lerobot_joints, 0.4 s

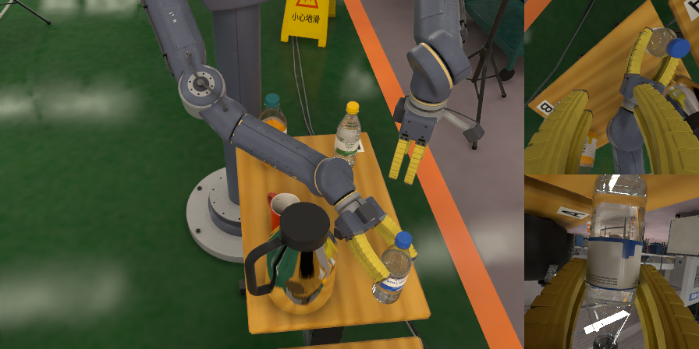R joints 60 3 -81 44 -5 -32 94, 902 29 868, 91 23 -35, -24 97 0, 58. L joints 99 4 -117 40 -93 96 -136, 786 87 1044, 0 0 -100, 66 -75 0, 54. Camera 1293 -417 1731, -63 24 -74, 37 93 -1
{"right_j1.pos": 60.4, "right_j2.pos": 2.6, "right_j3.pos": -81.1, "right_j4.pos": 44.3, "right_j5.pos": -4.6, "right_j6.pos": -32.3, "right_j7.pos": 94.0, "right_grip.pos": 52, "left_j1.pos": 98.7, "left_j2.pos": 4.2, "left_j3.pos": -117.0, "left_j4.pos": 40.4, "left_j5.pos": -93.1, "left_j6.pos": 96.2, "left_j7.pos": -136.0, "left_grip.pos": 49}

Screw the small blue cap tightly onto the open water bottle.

{"right_j1.pos": 60.3, "right_j2.pos": 2.5, "right_j3.pos": -81.0, "right_j4.pos": 44.1, "right_j5.pos": -4.9, "right_j6.pos": -32.1, "right_j7.pos": 94.1, "right_grip.pos": 79, "left_j1.pos": 98.7, "left_j2.pos": 4.3, "left_j3.pos": -117.0, "left_j4.pos": 40.4, "left_j5.pos": -93.1, "left_j6.pos": 96.2, "left_j7.pos": -136.0, "left_grip.pos": 48}
